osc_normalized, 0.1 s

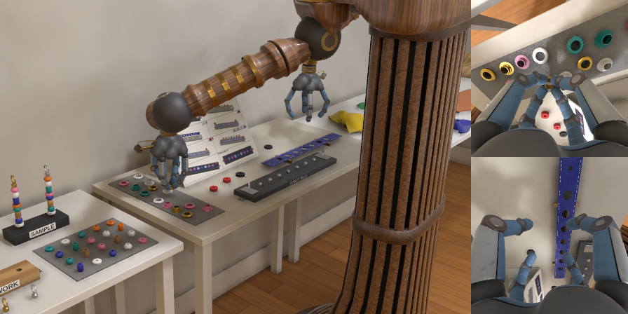R 495 -450 139, 0 0 -100, -62 79 0, 96, tips 0 -58 179, 58 0 178, 0 58 178, -58 0 178. L 598 297 59, 1 0 -100, 95 32 0, 16, tips 0 17 179, 19 0 180, 0 -19 180, -19 -1 180. Base. Camera -725 1727 942, 55 -75 -38, -81 -59 1

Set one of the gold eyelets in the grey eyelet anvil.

[0.000, 0.000, 0.000, 0.000, 0.000, 0.000, 0.02, 0.000, 0.000, 0.000, 0.000, 0.000, 0.000, 0.000, 0.000, 0.000, 0.000, 0.000, 0.000, -0.080, -0.083, 0.045, 0.001, 0.002, 0.028, 0.98, 0.000, 0.000, 0.000, 0.000, 0.000, 0.000, 0.000, 0.000, 0.000, 0.000, 0.000, 0.000, 0.000, 0.000, 0.000]
